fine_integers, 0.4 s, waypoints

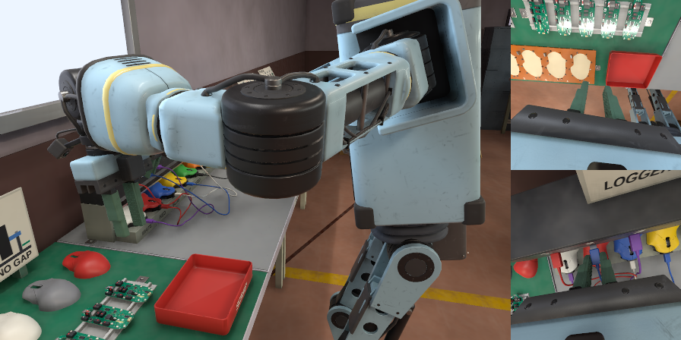R 639 -6 151, 42 0 -91, -1 -100 0, 16. L 406 443 247, -14 2 -99, -17 -99 0, 28. Base. Camera 80 890 526, 24 -91 -35, -97 -25 -1
63883,-571,15098,-30693,178,-6696,1574,40552,44287,24748,-31127,2638,2285,2770,0,0,0

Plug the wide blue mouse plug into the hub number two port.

65532,-558,15098,-30680,57,-6657,47,40590,44298,24675,-31128,2640,2198,2770,-1,-34,0
